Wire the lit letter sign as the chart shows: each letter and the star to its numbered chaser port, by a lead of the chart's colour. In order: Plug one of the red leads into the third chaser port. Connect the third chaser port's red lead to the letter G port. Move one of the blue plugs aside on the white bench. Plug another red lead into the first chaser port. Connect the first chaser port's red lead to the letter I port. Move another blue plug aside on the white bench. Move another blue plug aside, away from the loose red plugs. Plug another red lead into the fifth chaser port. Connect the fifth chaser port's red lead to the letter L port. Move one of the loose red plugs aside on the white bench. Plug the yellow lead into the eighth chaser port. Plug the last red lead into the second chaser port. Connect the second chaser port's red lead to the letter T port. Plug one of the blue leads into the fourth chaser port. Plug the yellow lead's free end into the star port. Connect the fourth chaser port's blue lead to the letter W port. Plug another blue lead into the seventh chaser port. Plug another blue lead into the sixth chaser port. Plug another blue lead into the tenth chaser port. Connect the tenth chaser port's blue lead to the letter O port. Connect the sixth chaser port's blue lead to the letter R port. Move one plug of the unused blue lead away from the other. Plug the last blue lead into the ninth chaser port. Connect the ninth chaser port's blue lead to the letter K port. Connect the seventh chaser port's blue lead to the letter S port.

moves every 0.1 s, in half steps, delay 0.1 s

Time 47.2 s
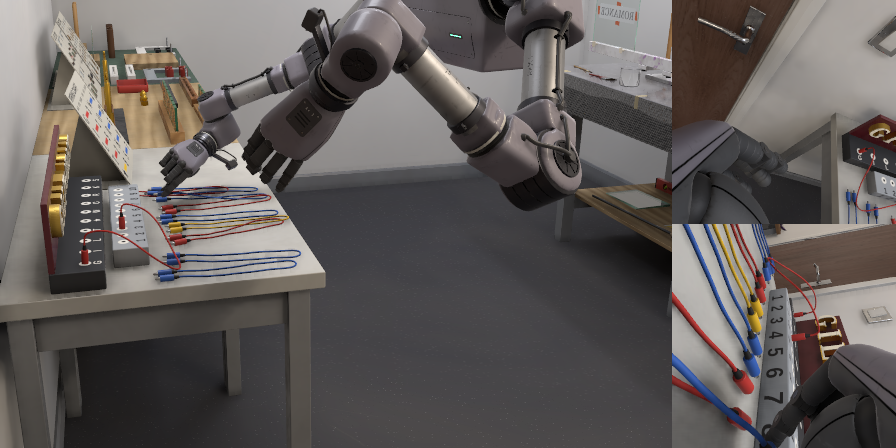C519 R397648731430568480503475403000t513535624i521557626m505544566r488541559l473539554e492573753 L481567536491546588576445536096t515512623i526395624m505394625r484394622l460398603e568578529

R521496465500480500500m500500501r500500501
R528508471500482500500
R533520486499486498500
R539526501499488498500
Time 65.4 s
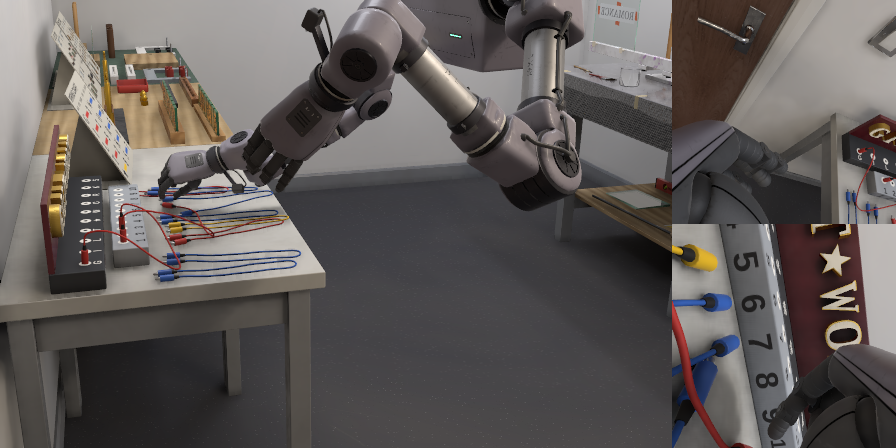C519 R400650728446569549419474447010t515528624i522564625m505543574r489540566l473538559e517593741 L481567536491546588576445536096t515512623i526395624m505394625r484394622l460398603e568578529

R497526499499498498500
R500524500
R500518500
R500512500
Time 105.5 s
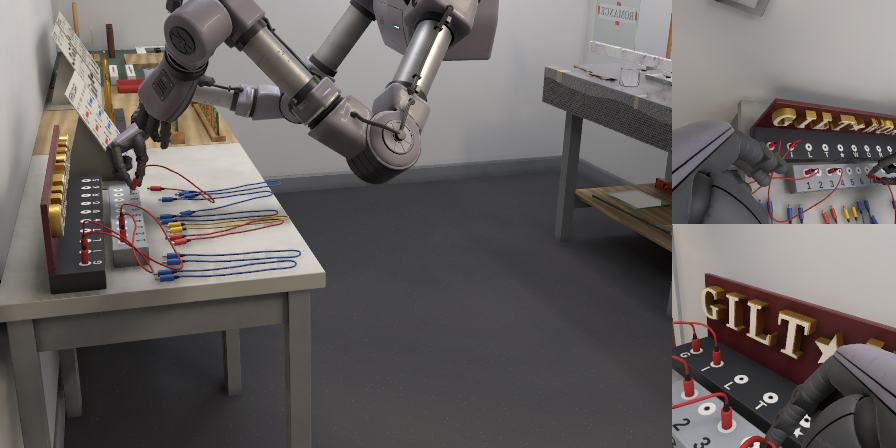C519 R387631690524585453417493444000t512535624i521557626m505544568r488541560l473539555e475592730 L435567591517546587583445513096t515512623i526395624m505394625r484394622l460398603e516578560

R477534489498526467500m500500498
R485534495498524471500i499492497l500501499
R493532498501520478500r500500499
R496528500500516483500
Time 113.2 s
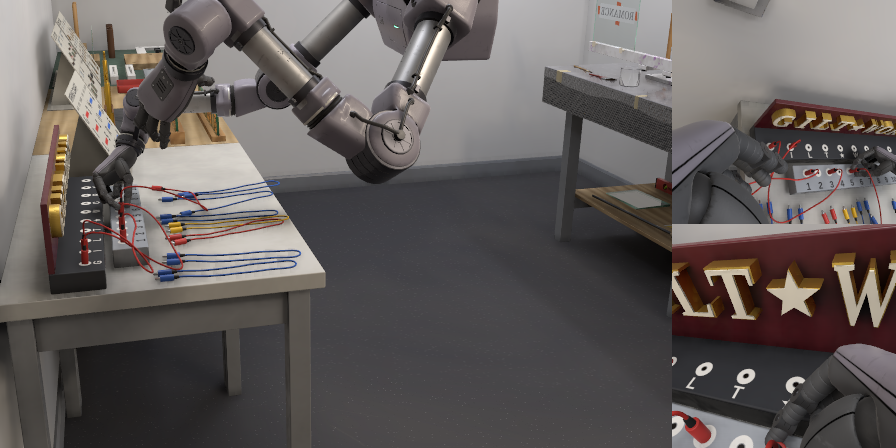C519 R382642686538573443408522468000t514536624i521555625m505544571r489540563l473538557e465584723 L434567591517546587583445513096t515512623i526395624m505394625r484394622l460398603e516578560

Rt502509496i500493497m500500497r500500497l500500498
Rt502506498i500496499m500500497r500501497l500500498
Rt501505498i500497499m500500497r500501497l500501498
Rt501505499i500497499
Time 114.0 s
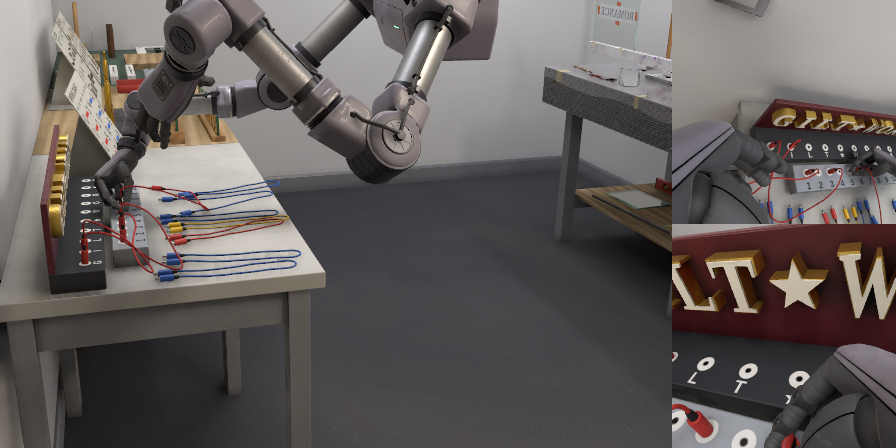C519 R383644685538573443408523468000t515542623i521551623m505544566r489540558l473538554e466585723 L435567591517546587583445513096t515512623i526395624m505394625r484394622l460398603e516578560

R489476506i501507501m500500504r500500504l500500503
R491476503i500503501
R496484501i500499500
Ri500499500
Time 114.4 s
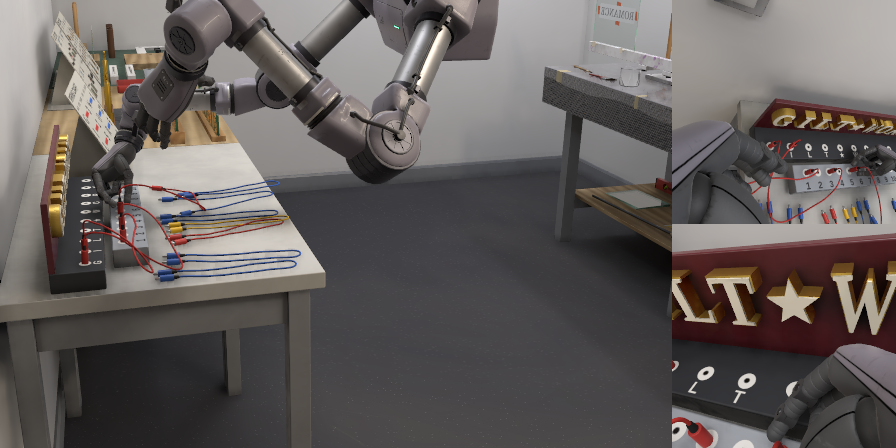C519 R381640686538573443408523468005t515533624i522562626m505544574r489540566l473538560e465584723 L435567591517546587583445513096t515512623i526395624m505394625r484394622l460398603e516578560

R500500500
hold
hold
hold
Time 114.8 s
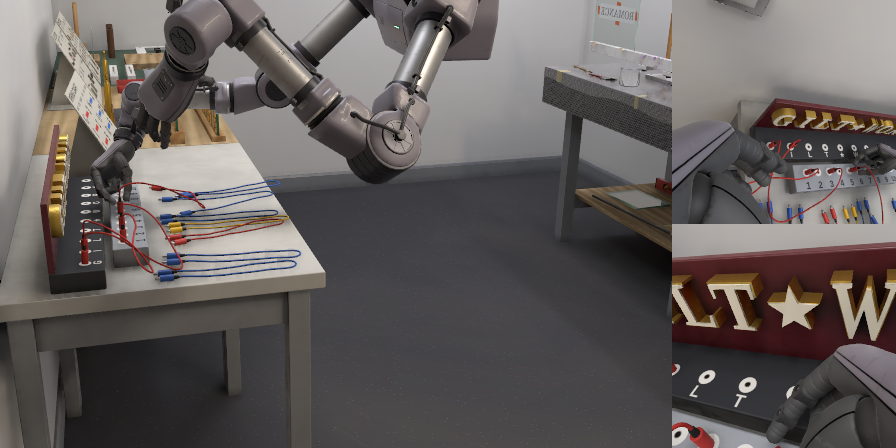C519 R381639686538573443408522468005t515532624i522561626m505544574r489540566l473538560e465584723 L435567591517546587583445513096t515512623i526395624m505394625r484394622l460398603e516578560

hold
hold
hold
hold
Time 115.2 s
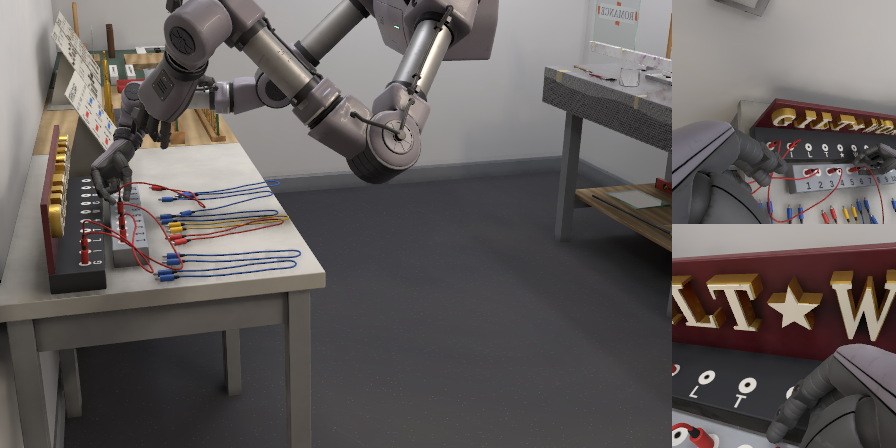C519 R381639686538573443408522467005t515532624i522561626m505544574r489540566l473538560e465584723 L435567591517546587583445513096t515512623i526395624m505394625r484394622l460398603e516578560

R500500506
R498498511503502501500
hold
R499500503500500500500
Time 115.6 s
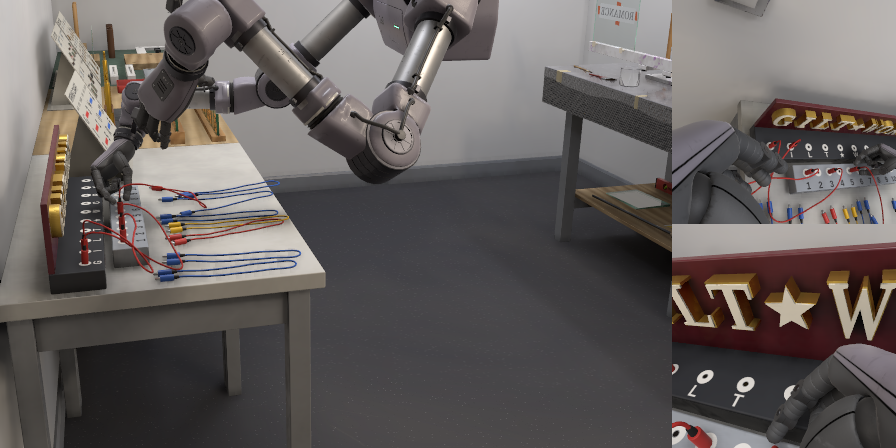C519 R381639687538573443408522468005t515532624i522561626m505544574r489540566l473538560e465584724 L435567591517546587583445513096t515512623i526395624m505394625r484394622l460398603e516578560

R500500500
hold
Ri500498500
Rt500504501i500495500
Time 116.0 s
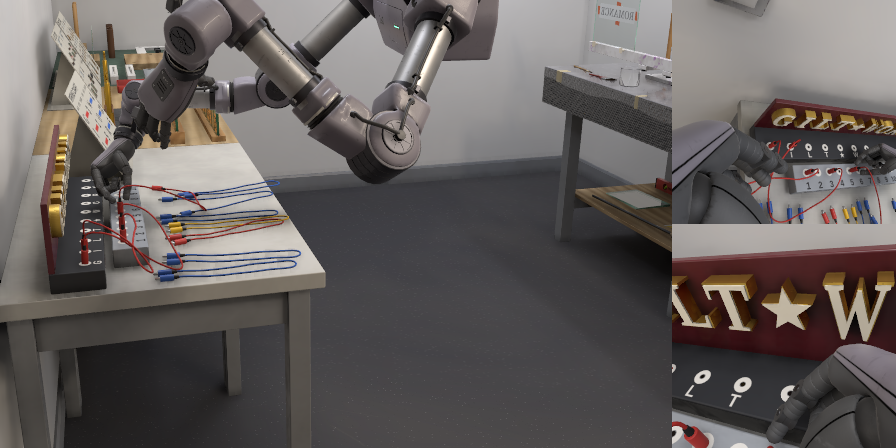C519 R381639687537573443408522468005t515532624i522561626m505544574r489540566l473538560e465584724 L435567591517546587583445513096t515512623i526395624m505394625r484394622l460398603e516578560

hold
Rt500501500
Rt500502500
hold
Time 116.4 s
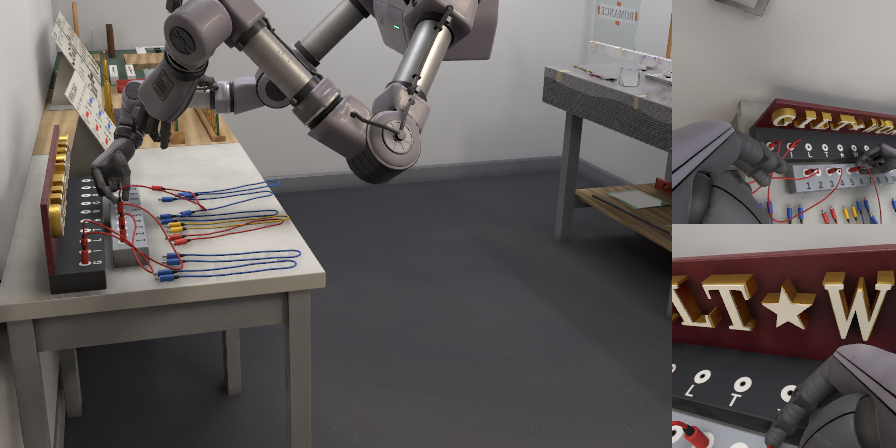C519 R381639687538573443408522468000t515535625i521557626m505544574r489540566l473538560e465584724 L435567591517546587583445513096t515512623i526395624m505394625r484394622l460398603e516578560

hold
R499502498
R500502496
R500504494
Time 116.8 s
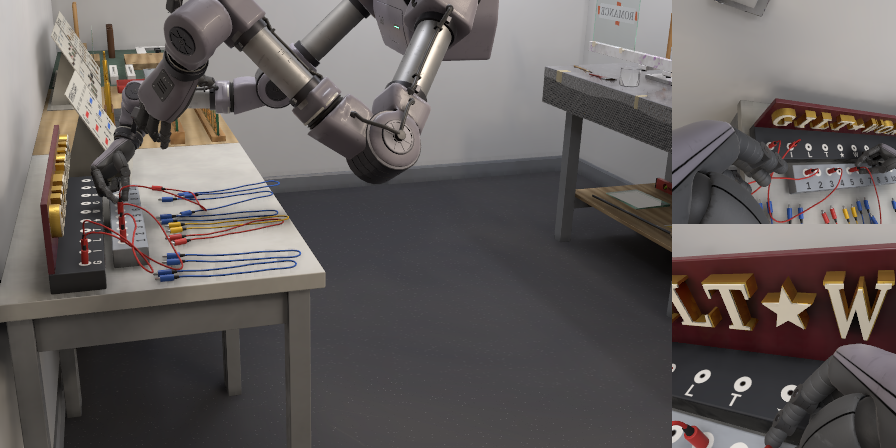C519 R381639687538573443408522468000t515536625i521556626m505544574r489540566l473538560e465584724 L435567591517546587583445513096t515512623i526395624m505394625r484394622l460398603e516578560

R502506495t500500499
R501506497
R504508499
Ri500501500
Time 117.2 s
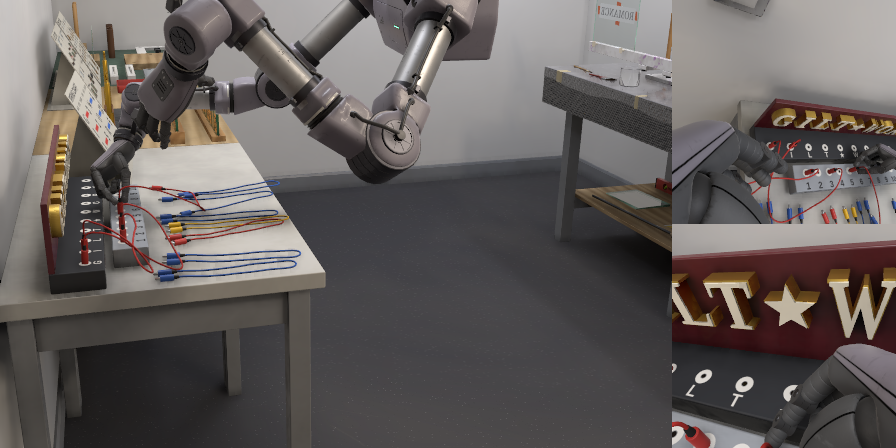C519 R381640686537573443408522468000t515536624i521556626m505544574r489540566l473538560e465584724 L435567591517546587583445513096t515512623i526395624m505394625r484394622l460398603e516578560

Rt499502500
hold
hold
R500498500t500504499i500497499
R499492498t500509497i499491497m500500498r500500498l500500499
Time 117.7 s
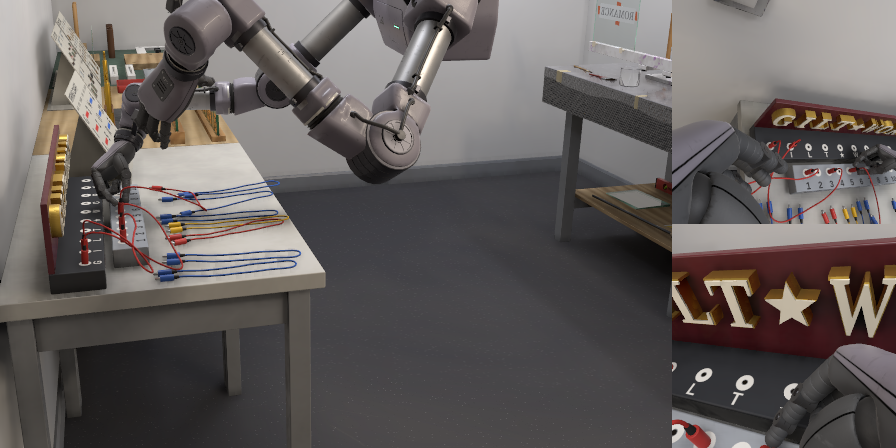C519 R381640686537573443408522468001t515535625i521557626m505544574r489540566l473538560e465584724 L435567591517546587583445513096t515512623i526395624m505394625r484394622l460398603e516578560

R499492498t501513496i499487495m500500497r500500497l500500497
R500494500t502513496i499488495m500500497r500500497
R498496501m500500497r500500497l500500497
Rm500500497r500500497
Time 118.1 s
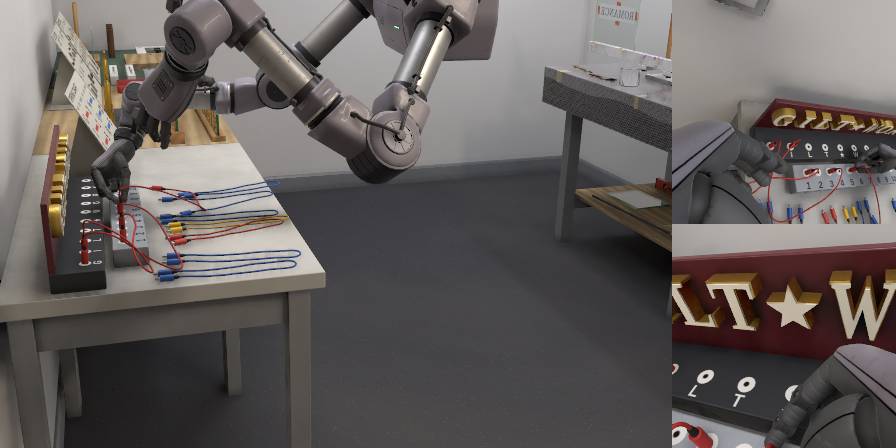C519 R381639686538573443408522468000t514539624i521554625m505544572r489540564l473538558e465584723 L435567591517546587583445513096t515512623i526395624m505394625r484394622l460398603e516578560

R497500499t502509497i499490496m500500497r500500497l500500498
R498504501t502508497i499492497m500500497r500500497l500500498
R500506500t502507498i499493498m500500497r500501497l500501498
R500508500t502506498i500494498m500500497l500501498
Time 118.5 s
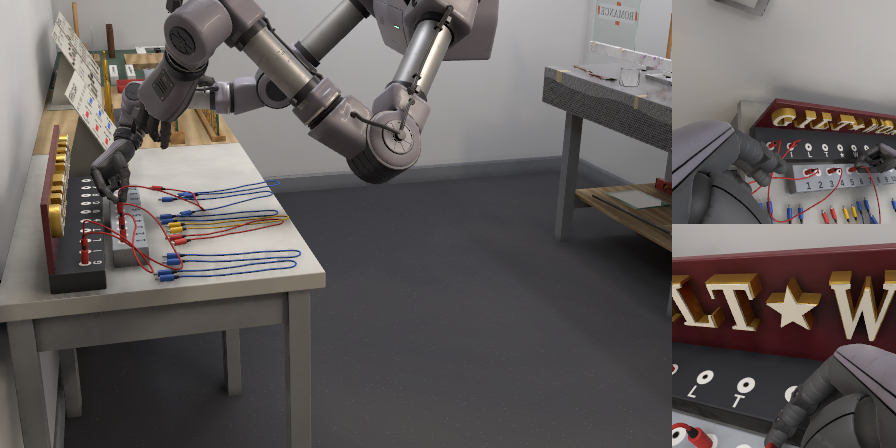C519 R381639686537573443408522468000t514539624i521554625m505544568r489540560l473538554e465584723 L435567591517546587583445513096t515512623i526395624m505394625r484394622l460398603e516578560

R502508499m500500497
Rt501505499i499495498m500501498r500502499l500501499
Rt501504499i500496499m500500501r500501500l500501500
Rr500500501
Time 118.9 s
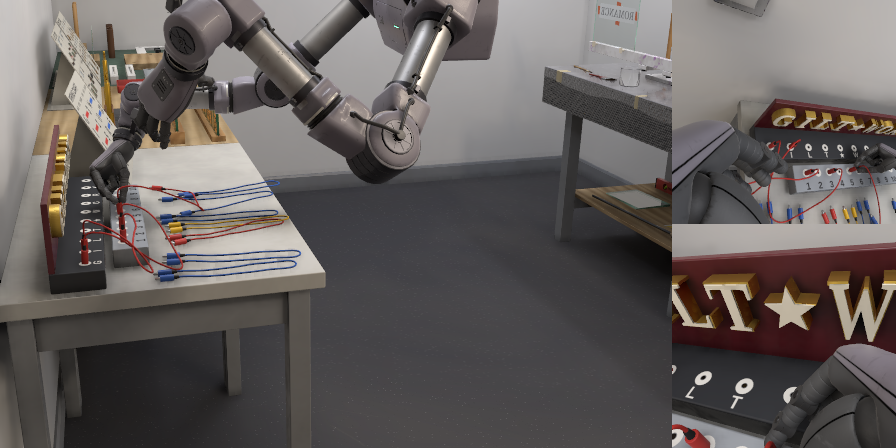C519 R380639686537573443408522468000t514538624i521554625m505544564r488542557l473539552e464583723 L435567591517546587583445513096t515512623i526395624m505394625r484394622l460398603e516578560

Rt501504499i500497499m500500503r500499502l500500501
R506508500t501503499i500498499r500499503l500499502
R510510498t501502499i500499499m500500503l500499502
R513514500t500502500i500499500m500499503r500500503l500499502
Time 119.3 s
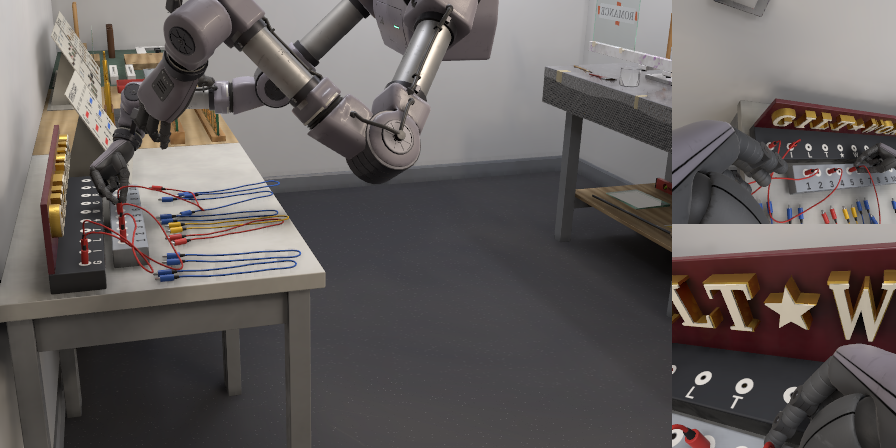C519 R380639686537573443408522468000t515537624i521554625m505544567r488541559l473539554e464584723 L435567591517546587583445513096t515512623i526395624m505394625r484394622l460398603e516578560

R513518500t500504499i500497499r500500502l500500502
R511522502t500509498i499493498m500500499r500500499l500500501
R511526502i500494498m500500497r500500497l500501498
R513528501t501508498i500496499
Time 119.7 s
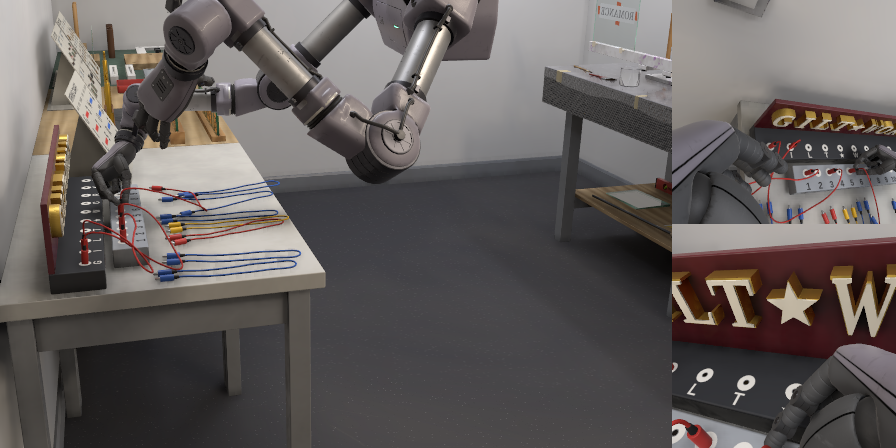C519 R381640686537573443408521468000t515536625i521553625m505543569r489541562l473538556e466585724 L434567591517546587583445513096t515512623i526395624m505394625r484394622l460398603e516578560

R511526502t501506498i500498499m500501498r500501498
Rt500505498m500501500r500501500
Rt500504499i500499500m500500501r500500501l500500501
R516524503t500505499i500498500m500499502r500499502l500499502
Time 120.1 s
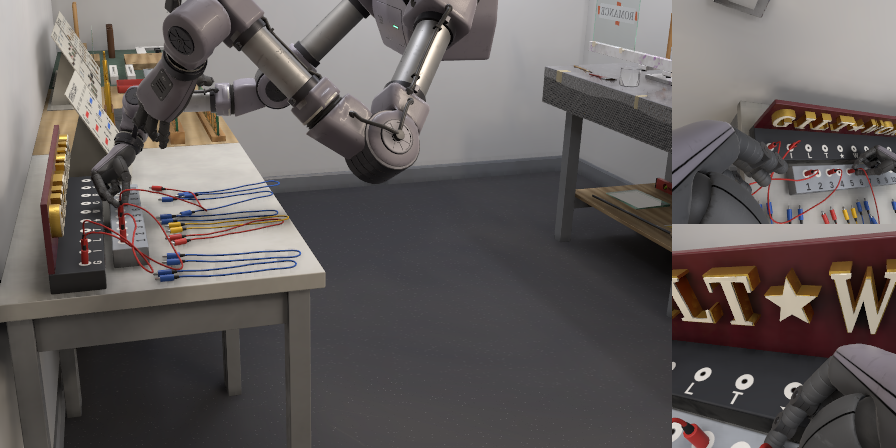C519 R381641686537573442408521468000t516536625i521553625m505544566r488542559l473539554e465584724 L434567591517546587583445513096t515512623i526395624m505394625r484394622l460398603e516578560

Rt500509498i500494498m500500501l500500501
R516522503t500507498i500496498m500500499r500500499l500500499
R510512503t500503499i500499499m500500499r500501499
R503500501t500499500i500501500
R493490511503500501500
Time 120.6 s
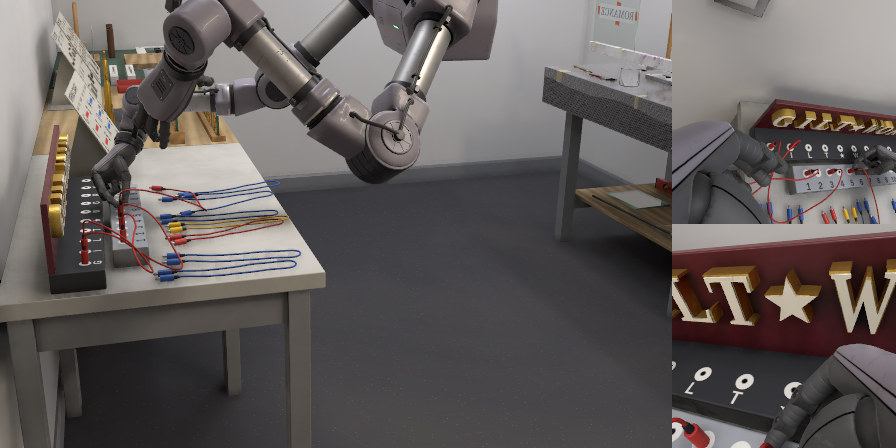C519 R381641686537573443408521468000t516536624i521554625m505544567r488541559l473539554e465584724 L434567591517546587583445513096t515512623i526395624m505394625r484394622l460398603e516578560

R489482521502498506500t500498500l500500501
R488470526504496518500t500498500i500501500
R493462522507492531500t500496500i501505500m500500503r500499502l500500502
R503464531511490543500t500493500i501509501m500500505r500499504l500499503
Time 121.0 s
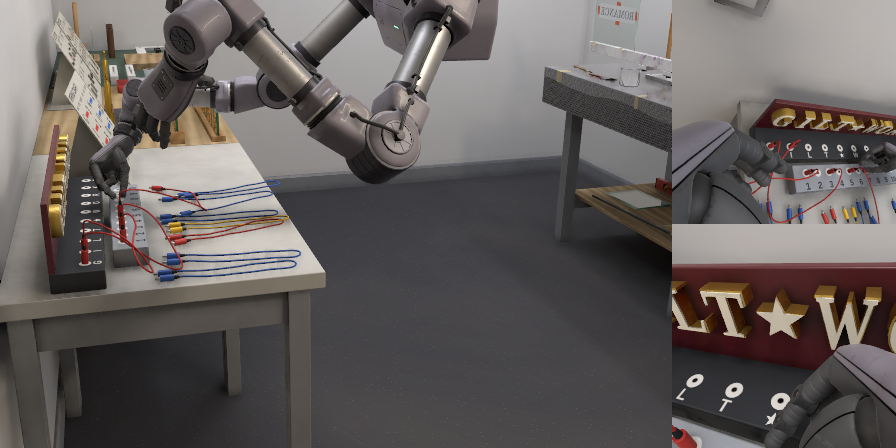C519 R379636690532578446407514467000t516534624i521555625m505544567r488542559l473539555e465584725 L435567591517546587583445513096t515512623i526395624m505394625r484394622l460398603e516578560

R509470548515488546500t500495500m500500505r500499505l500499504
R513480570519488546500m500500504r500499504
R514486584521488546500t499500500i500502500
R516492590522488543500l500500501
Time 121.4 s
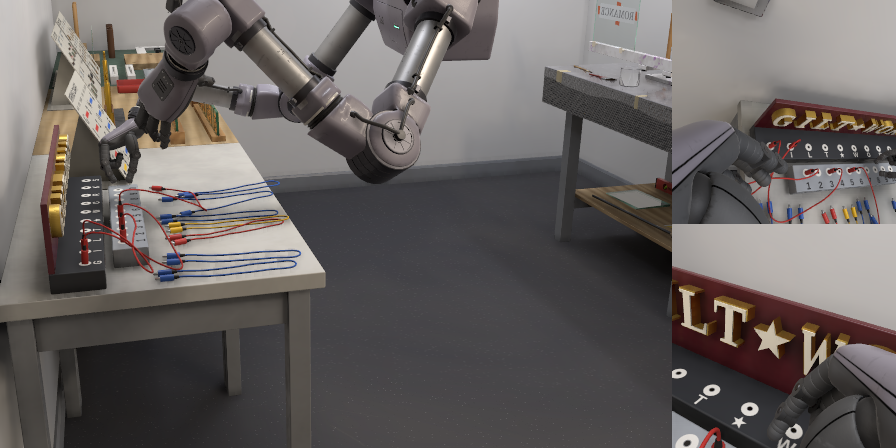C519 R379631702508590458410489459010t516529624i522563626m505543573r489540565l473538559e476593732 L435567591517546587583445513096t515512623i526395624m505394625r484394622l460398603e516578560

R515494593523488540500r500500501
R515496593525490538500
R516498596524490536500
R517502598526490535500
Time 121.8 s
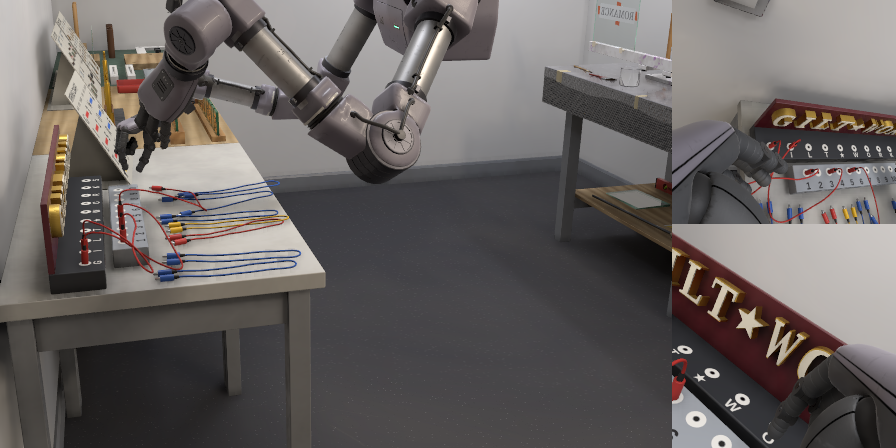C519 R381630719486595472418473450010t515529625i522564626m505543574r489540566l473538559e487598747 L435567591517546587583445513096t515512623i526395624m505394625r484394622l460398603e516578560

R514506597528490535500
R515510593530490536500
R514516591532490535500
R514524584534490534500
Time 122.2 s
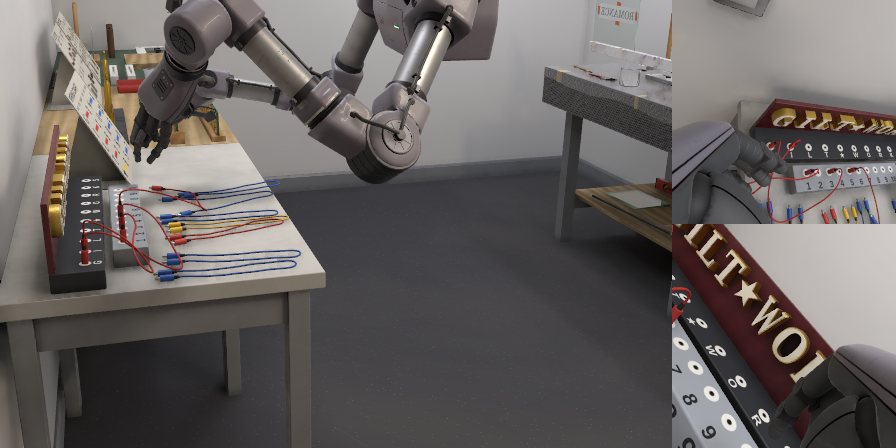C519 R384631742460591492432465436010t515529625i522564626m505543574r489540566l473538559e498597763 L435567591517546587583445513096t515512623i526395624m505394625r484394622l460398603e516578560

R513534576536490534500
R513542564534490530500
R510548550531490527500
R507550536527492522500
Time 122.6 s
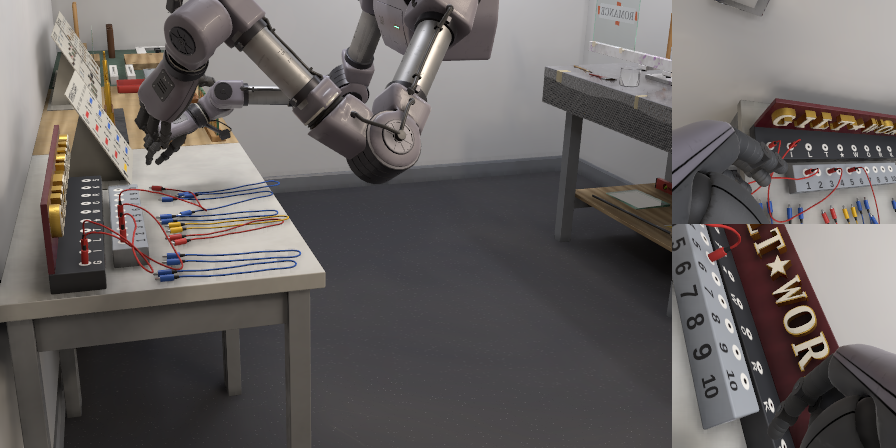C519 R386636757443581507444467424010t515529625i522564626m505543574r489540566l473538559e506594772 L435567591517546587583445513096t515512623i526395624m505394625r484394622l460398603e516578560

R504548522522494520500
R503542509516496515500
R504536505512498510500
R503522501508498504500
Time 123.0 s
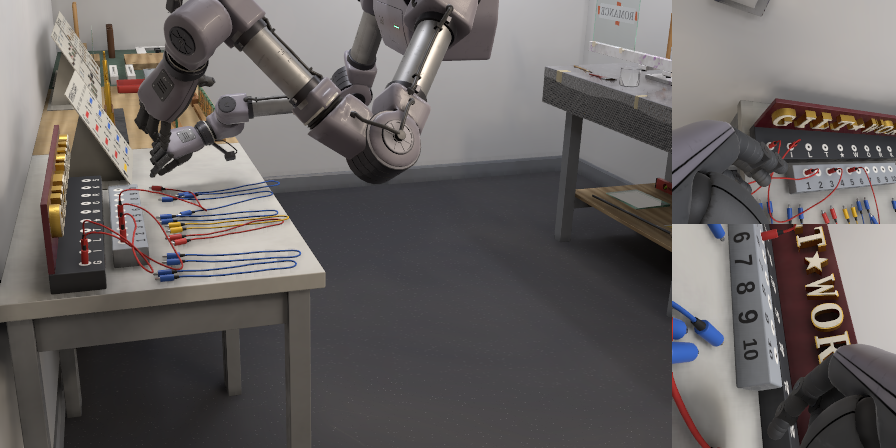C519 R386647762430569518452473416010t515529625i522564626m505543574r489540566l473538559e508595772 L435567591517546587583445513096t515512623i526395624m505394625r484394622l460398603e516578560

hold
hold
R498500501500500500500
hold
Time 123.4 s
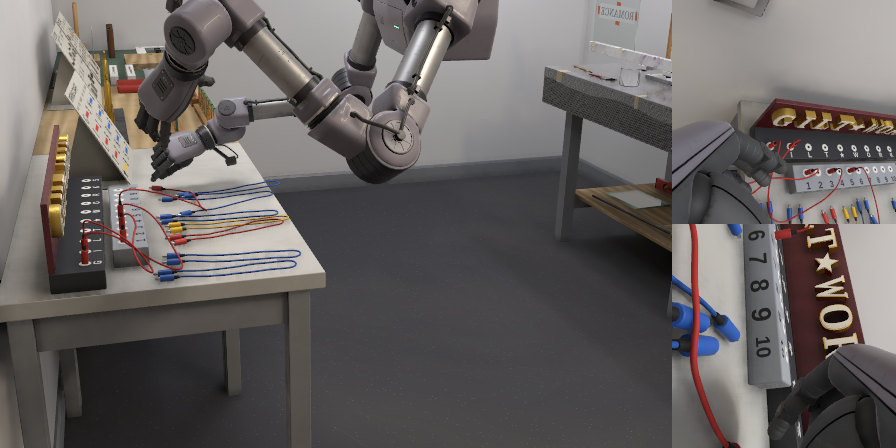C519 R387649763429568519453475415010t515529625i522564626m505543574r489540566l473538559e508596771 L435567591517546587583445513096t515512623i526395624m505394625r484394622l460398603e516578560

R500500500
R500502500
R500510500
R500520500500498500500
R500528500
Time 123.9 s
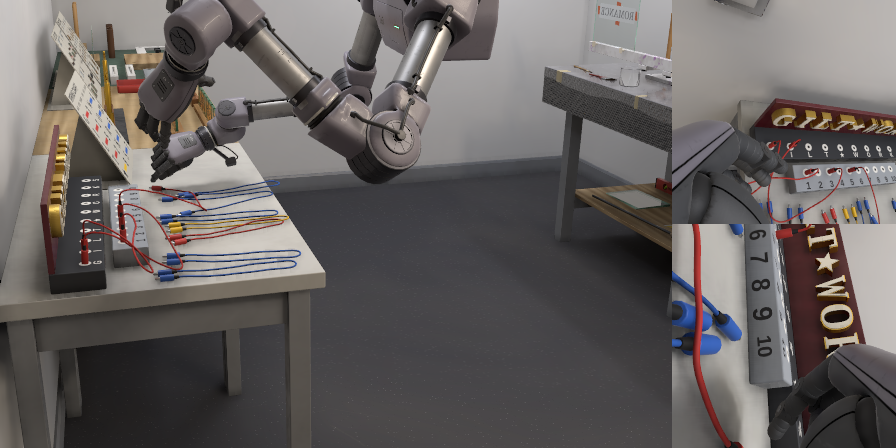C519 R386650763429568519453475415010t515529624i522564626m505543574r489540566l473538559e508596770 L435567591517546587583445513096t515512623i526395624m505394625r484394622l460398603e516578560

R498528501
R499524498
R499520498
hold
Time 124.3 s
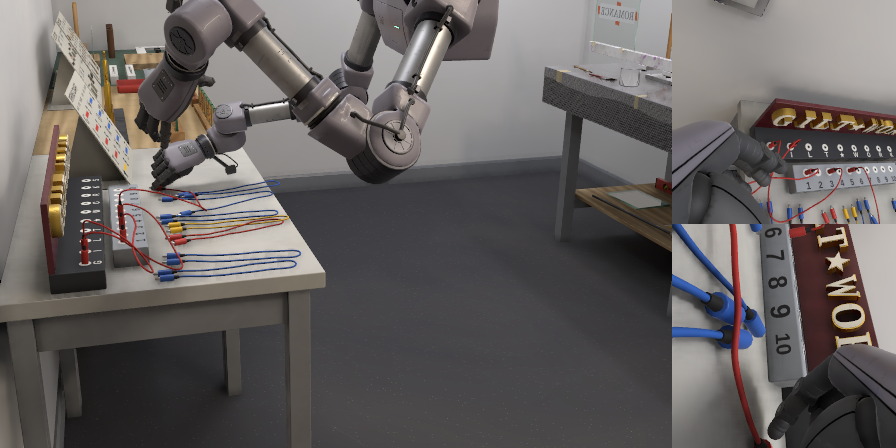C519 R386655763429568518454475415010t514529624i522564626m505543574r489540566l473538559e505596769 L435567591517546587583445513096t515512623i526395624m505394625r484394622l460398603e516578560

Rt503498501
R502508499t504497501
Rt505497501
Rt505499501i500498500
Rt504503501i500495500
Rt503503501i499495500
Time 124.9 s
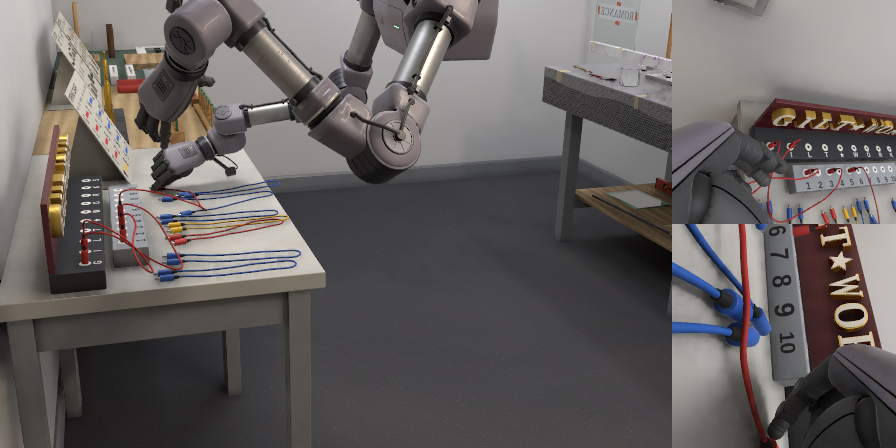C519 R386655763429568519454475415007t512531624i522564626m505543574r489540566l473538559e505596768 L435567591517546587583445513096t515512623i526395624m505394625r484394622l460398603e516578560

Rt503504501i499494500
R501508497497498499500t503505500i499494500
Rt503506500i499493500
Rt503503499i500496499
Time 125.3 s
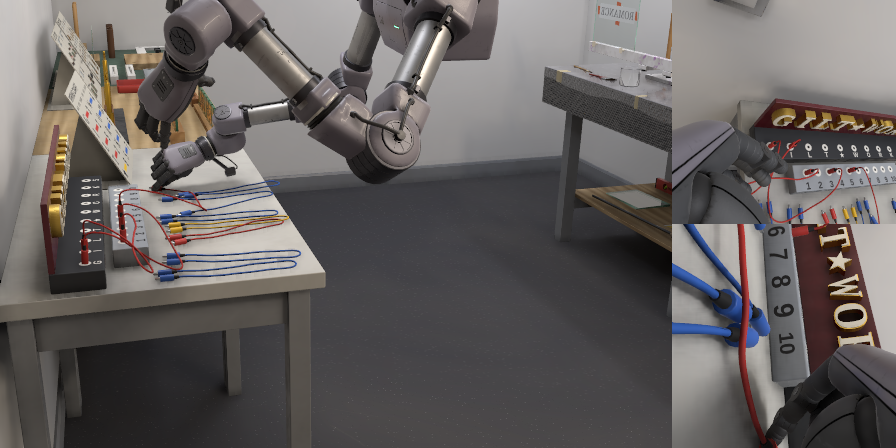C519 R386655763429568518454475415002t512534625i521559626m505543574r489540566l473538559e505596769 L435567591517546587583445513096t515512623i526395624m505394625r484394622l460398603e516578560

Rt503507498i499493497m500500499r500500499l500500499
R503508501t503512496i499489495m500500497r500500497l500500497
R503500501t503513496i499487494
R504490500i499486494m500500497r500500497l500500498
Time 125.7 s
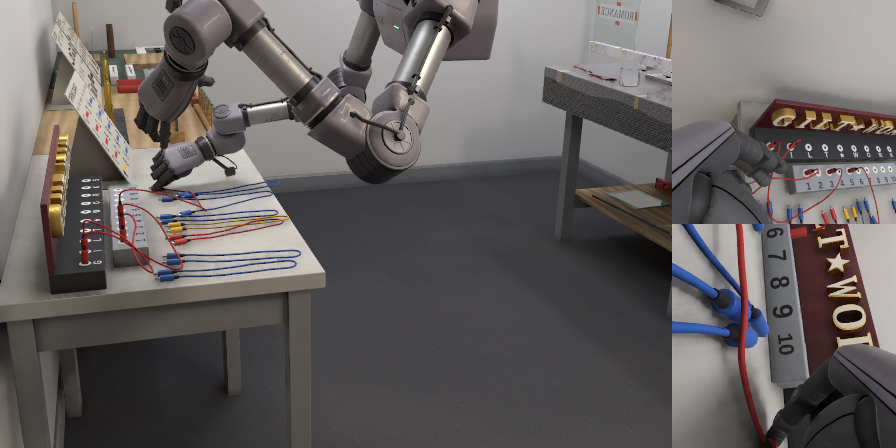C519 R386655762428568517455474415000t513536624i521557626m505544572r489540565l473538558e504596769 L435567591517546587583445513096t515512623i526395624m505394625r484394622l460398603e516578560

R503476501t503510497i499488496m500500497r500500497l500500498
R500466500t503507498i499492497m500500497r500500497l500500498
R498474501t503506499i499493498m500500497r500500497l500500498
R500490500r500501498l500501498
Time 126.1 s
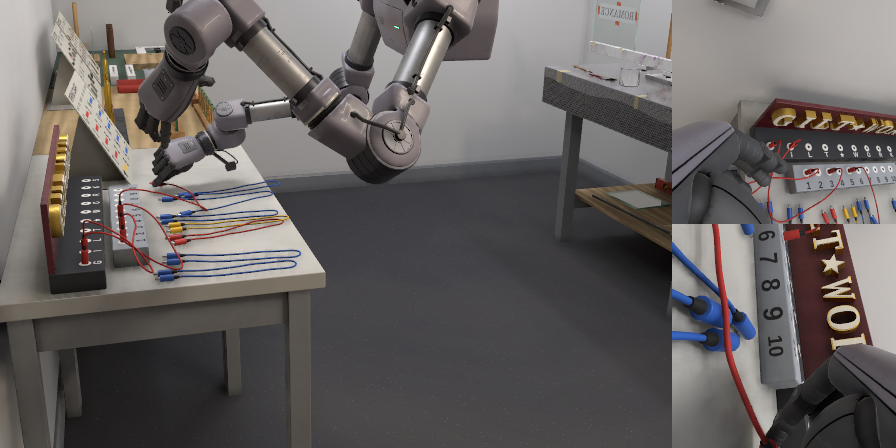C519 R386651763429568517454474415000t512536624i521557626m505544568r489540561l473538555e506595770 L435567591517546587583445513096t515512623i526395624m505394625r484394622l460398603e516578560

hold
Rt502507498r500501500
R502498499
R508486497497502499500t502506498i500494498l500500501
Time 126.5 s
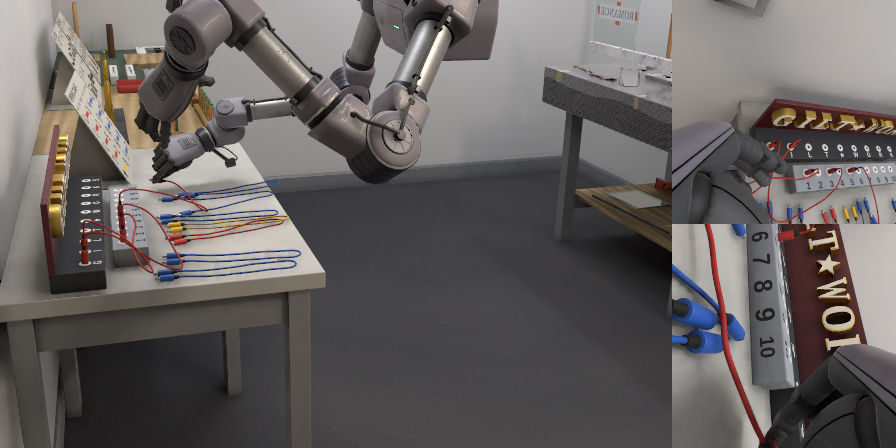C519 R386650763429568518454474415000t513536625i521557626m505544567r488541559l473539553e507595771 L435567591517546587583445513096t515512623i526395624m505394625r484394622l460398603e516578560

R514470493495502498500m500500501r500500501
R522454485492504495500
R532444482488506491500
R540436475483508487500
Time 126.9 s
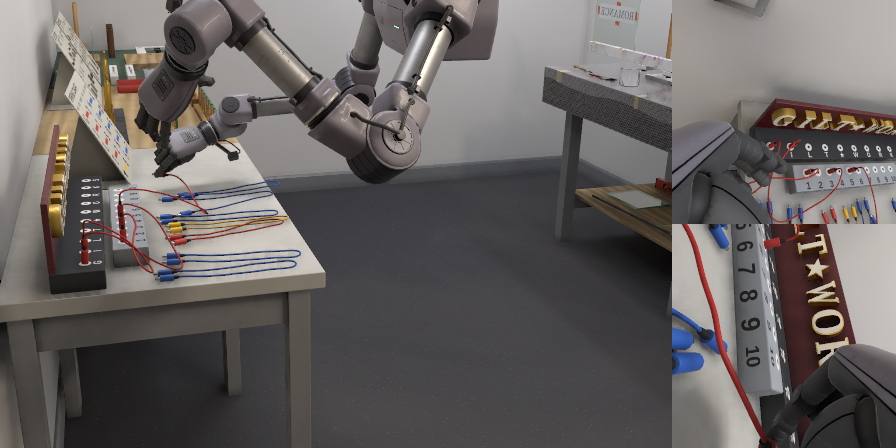C519 R389644761431570516452473416000t513535624i521557626m505544567r488541560l473539554e511595773 L435567591517546587583445513096t515512623i526395624m505394625r484394622l460398603e516578560

R547430470474512482500
R550434467466516476500t501507498i499493497
R551446464462520471500t501508498i499492497
R549460465459524470500m500501499r500500499l500500499
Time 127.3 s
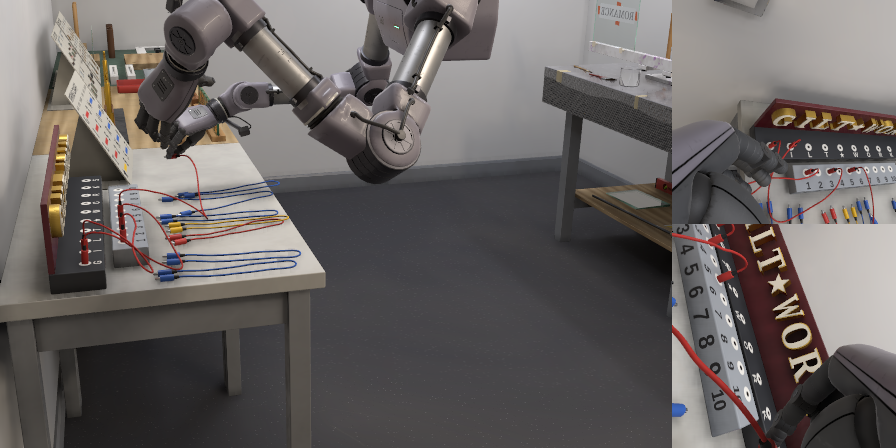C519 R399631755441581508442466426000t512536624i521557626m505544567r488541560l473539554e520592779 L435567591517546587583445513096t515512623i526395624m505394625r484394622l460398603e516578560

R545472466459528468500t502509498i499491497m500501498r500501498
R540482470459530468500t503509498l500501498
R535490472459532468500m500500498
R527494475462530471500r500500499
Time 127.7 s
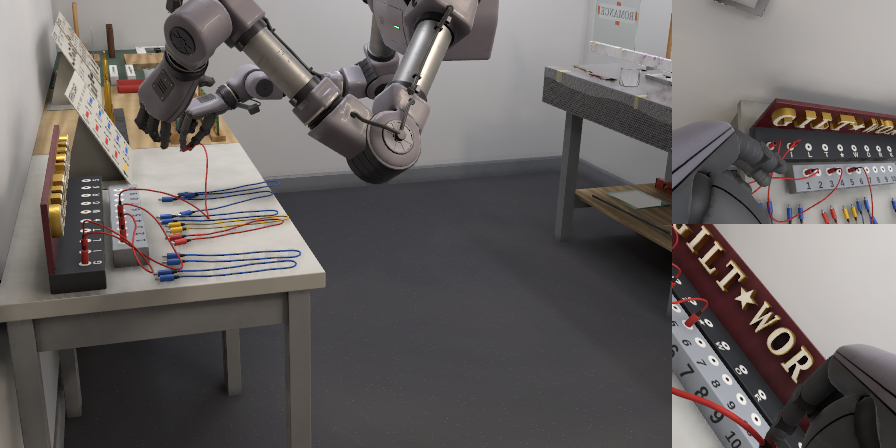C519 R408625748458591495424462446000t511536624i521557626m505545566r488542558l473539553e525590782 L435567591517546587583445513096t515512623i526395624m505394625r484394622l460398603e516578560

R521496475467530474500
R512496481473526478500
R507498485476522481500
R503500490485514488500
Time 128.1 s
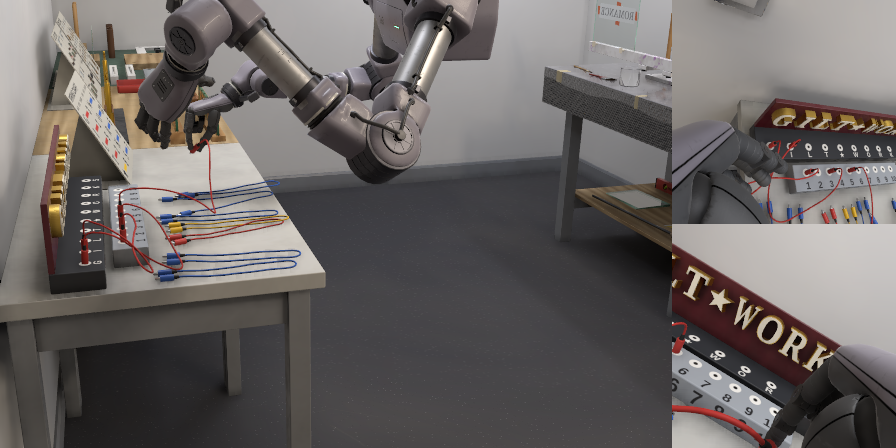C519 R414624742475594477408470477000t512536625i521557626m505544565r488542557l472540552e527591780 L435567591517546587583445513096t515512623i526395624m505394625r484394622l460398603e516578560

Rt502506498i499493498
Rt502505498i499494498m500500502r500500501l500499501
Rr500499502l500499502
Rm500500502
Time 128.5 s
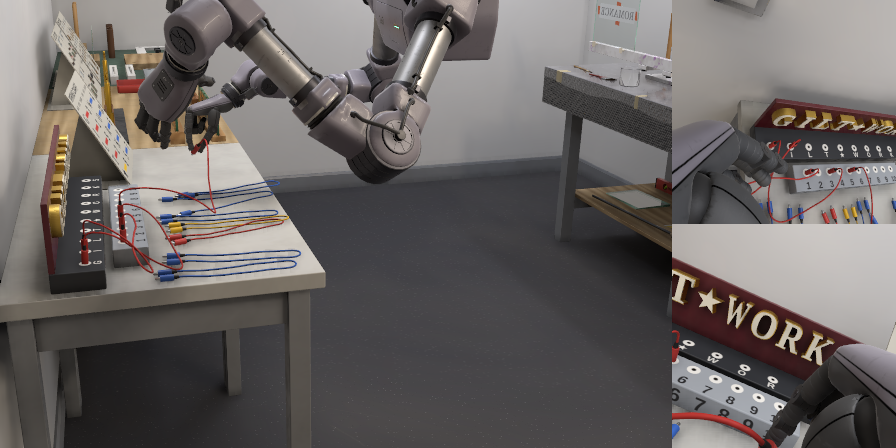C519 R415624740478593472405473484000t512536624i521557626m505544565r488542557l472539552e527592779 L435567591517546587583445513096t515512623i526395624m505394625r484394622l460398603e516578560

Rr500500502 B501505507
B503516521
R499500496 B505531539
B507543555
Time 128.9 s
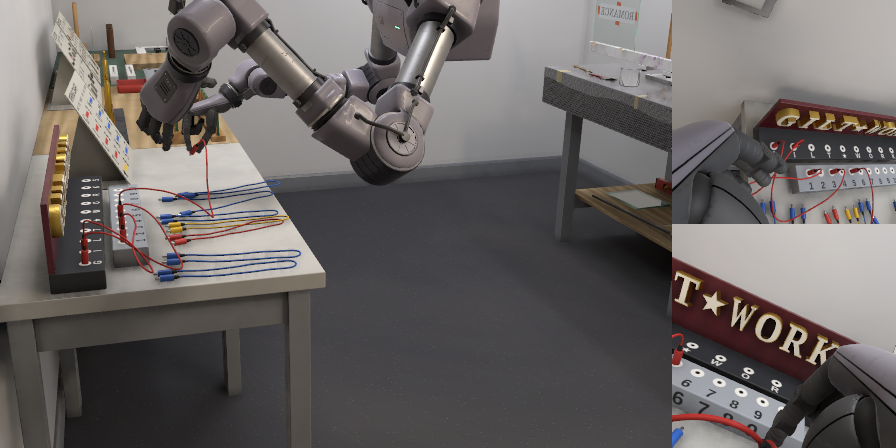C519 R413623736479594472405473482000t512535624i521556626m505544567r488542560l473539554e525592776 L437567587515546588582445515096t515512623i526395624m505394625r484394622l460398603e519578557

B508549564
B508549565
B507545559
B506536548
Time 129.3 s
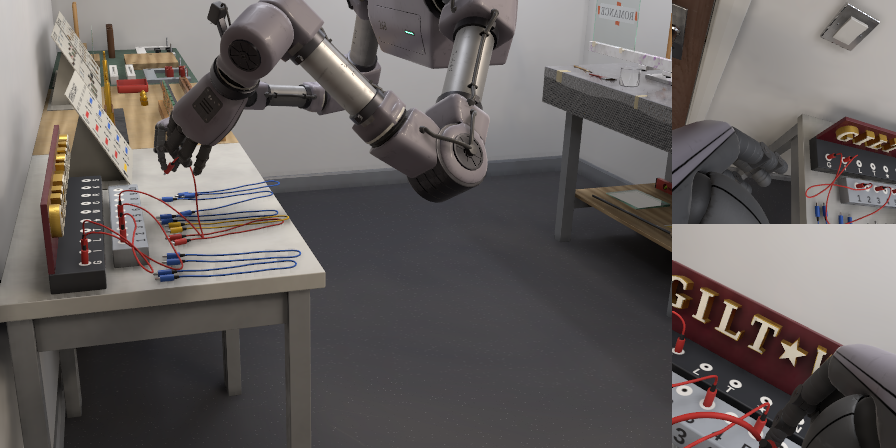C519 R407624698483594469409473468000t512535624i521556626m505544567r488542560l473539554e509592752 L452567555501546589579445527096t515512623i526395624m505394625r484394622l460398603e541578535

R501500504 B504522530
hold
hold
hold
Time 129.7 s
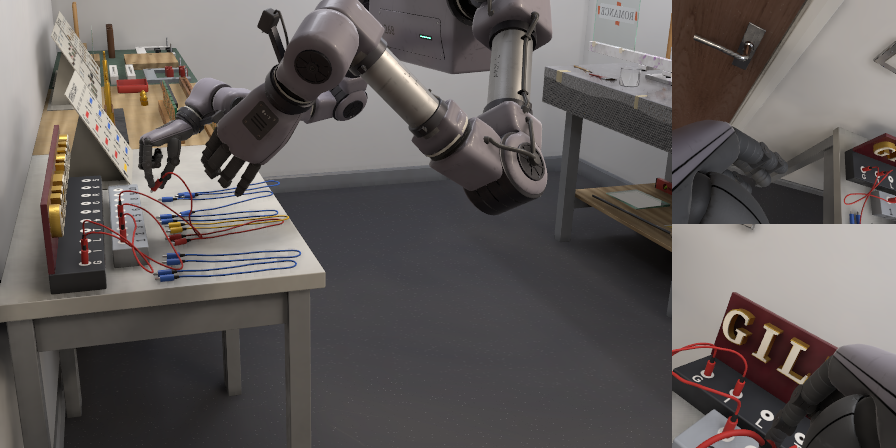C519 R406624667487594467414473457000t512535624i521556626m505544567r488542560l473539554e502592737 L468567530491546588575445537096t515512623i526395624m505394625r484394622l460398603e555578524

hold
hold
hold
hold
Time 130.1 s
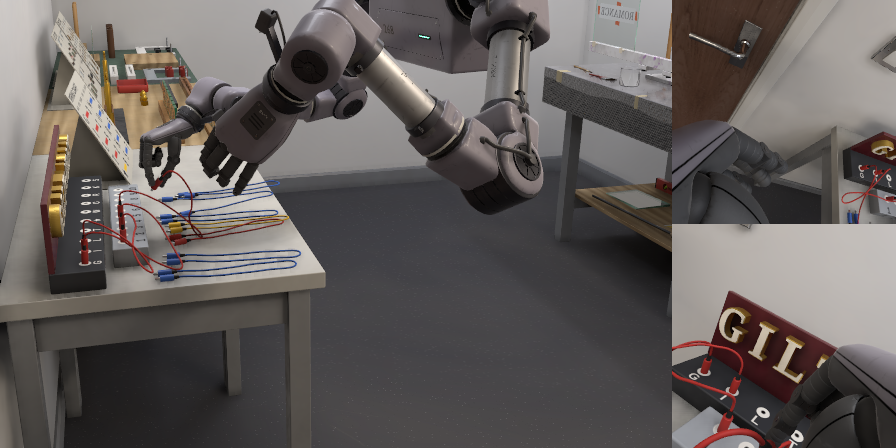C519 R406624669487594467413473458000t512535624i521556626m505544567r488542560l473539554e502592738 L467567532491546588576445536096t515512623i526395624m505394625r484394622l460398603e554578525

R500500494493510492500
R497498486487522481500
R491498480481532473500
R482498475478536470500
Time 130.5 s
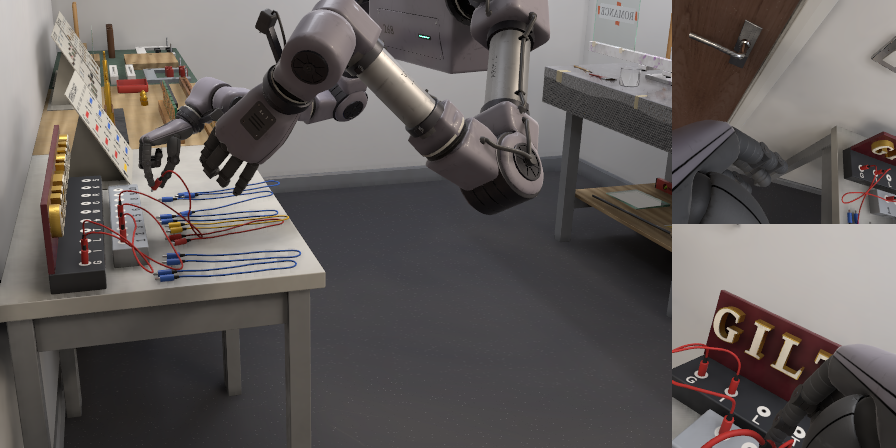C519 R406624668489593465411475463000t512535624i521556626m505544567r488542560l473539554e502594736 L467567532491546588576445536096t515512623i526395624m505394625r484394622l460398603e554578525

R468500471476542470500
R452502467476546470500
R436502464475546473500
R425504464478542476500
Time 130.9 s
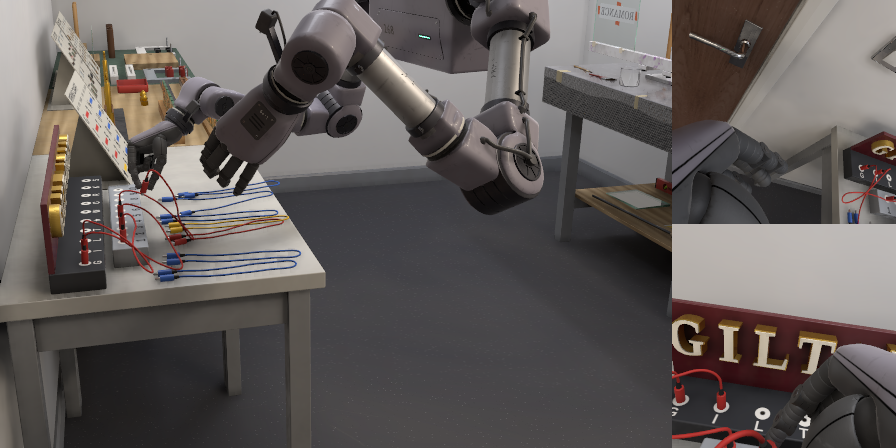C519 R401623662497587451401492492000t512535624i521556626m505544567r488542560l473539554e498600721 L467567532491546588575445536096t515512623i526395624m505394625r484394622l460398603e555578525

R423510464480542480500t503507499m500499501
R423520464480542482500i500493498
R435532468484536485500t502508498i499492497m500500499r500500499
R445544473487532488500t502509498i499491497r500500498l500500499
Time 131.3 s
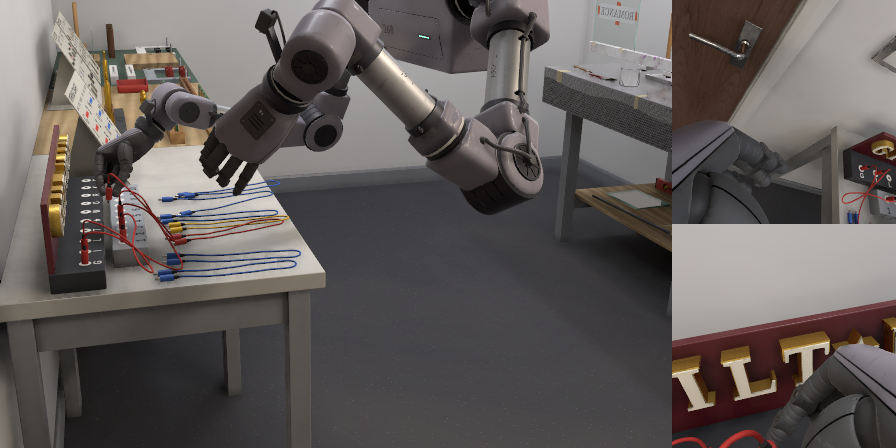C519 R383625653494578437404513526000t512535625i521557626m505544568r488542560l473539554e487603703 L467567532491546588576445536096t515512623i526395624m505394625r484394622l460398603e555578525

R461550482491524493500m500501498l500501499
R474554488494516496500l500501499
R488548496497508499500m500500499r500501499
R495540498498504501500
